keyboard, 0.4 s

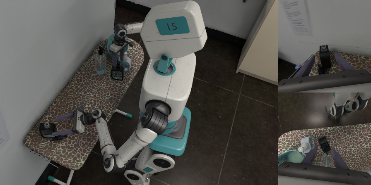R -2 1350 1317, 0 100 0, -59 0 -81, 60. L -322 1415 847, -91 40 -7, -7 0 100, 85. Base. Camera 2207, 8 78 62, 100 -10 0

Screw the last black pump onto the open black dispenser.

R> r18
